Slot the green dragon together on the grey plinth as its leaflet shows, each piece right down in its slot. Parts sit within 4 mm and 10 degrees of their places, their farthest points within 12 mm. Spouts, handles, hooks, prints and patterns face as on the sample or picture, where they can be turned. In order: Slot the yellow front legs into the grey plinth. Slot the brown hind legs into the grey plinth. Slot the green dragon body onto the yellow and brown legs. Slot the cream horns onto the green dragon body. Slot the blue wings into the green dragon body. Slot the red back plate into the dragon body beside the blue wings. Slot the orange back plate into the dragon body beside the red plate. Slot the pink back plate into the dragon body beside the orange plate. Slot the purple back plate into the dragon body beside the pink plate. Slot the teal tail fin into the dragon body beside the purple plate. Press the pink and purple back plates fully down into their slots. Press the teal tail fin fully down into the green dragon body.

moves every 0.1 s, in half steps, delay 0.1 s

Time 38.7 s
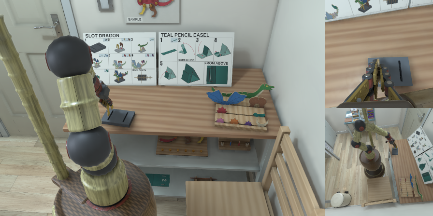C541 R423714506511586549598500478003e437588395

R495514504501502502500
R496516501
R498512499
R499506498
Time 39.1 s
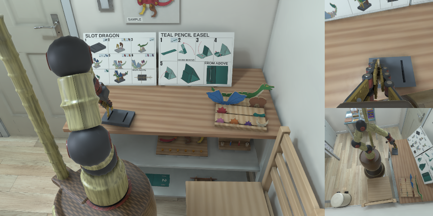C541 R422717508511587549597500477003e436589398

R501500498
hold
hold
R499498498
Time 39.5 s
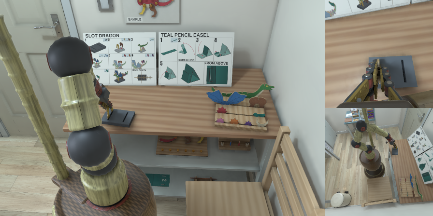C541 R422718507511586549597501477003e436590398

hold
R499498498504500499500
R499498496506500498500
R500498494508500498500
R500500494508500500500
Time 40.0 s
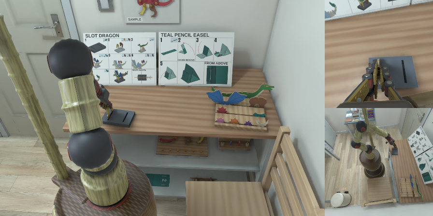C541 R421719507512585551597500477003e436591397

R501504496506500500500
R499506498
R499504496
R500500492
